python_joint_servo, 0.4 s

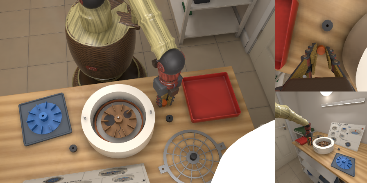R joints -46 12 25 82 0 61 1, 445 433 24, 0 0 -100, 72 -70 0, 24. Torso joints 26. Camera 942 459 1025, -45 -12 -88, -25 97 0
arm.servo_j([-0.807, 0.209, 0.431, 1.439, -0.003, 1.059, 0.010])
arm.gripper.move(0.024)
torso.move(0.026)

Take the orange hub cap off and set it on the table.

arm.gripper.move(0.039)
